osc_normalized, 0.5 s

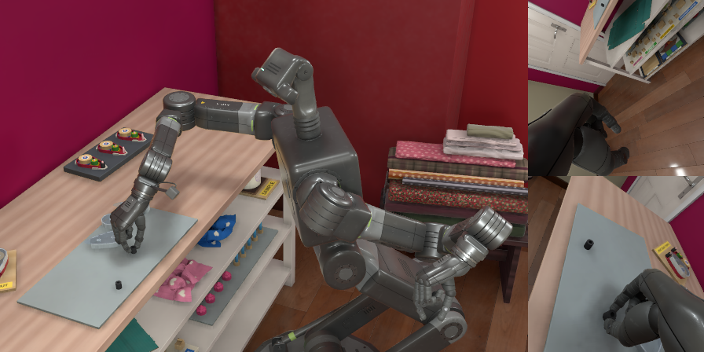R 517 3 851, 0 0 -100, 85 53 0, 2, tips 15 34 124, 16 59 126, 7 43 71, -10 40 63, -22 39 57. L -121 464 921, 11 39 -91, -97 26 0, 12, tips 15 -27 124, 16 -65 126, 7 -44 74, -10 -40 66, -21 -39 59. Base. Camera 401 1533 1941, -13 -85 -51, -99 16 -1

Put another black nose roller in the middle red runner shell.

[0.015, -0.249, 0.261, 0.000, 0.000, 0.000, 1.00, 0.000, 0.000, 0.000, 0.000, 0.000, 0.000, 0.000, 0.001, -0.019, 0.001, 0.002, -0.016, 0.001, 0.009, -0.018, 0.000, 0.000, 0.000, 0.000, 0.000, 0.000, 0.75, 0.000, 0.000, 0.000, 0.000, 0.000, 0.000, 0.000, 0.000, 0.000, 0.000, 0.000, 0.000, 0.000, 0.000, 0.000, 0.000, 0.000, 0.000]
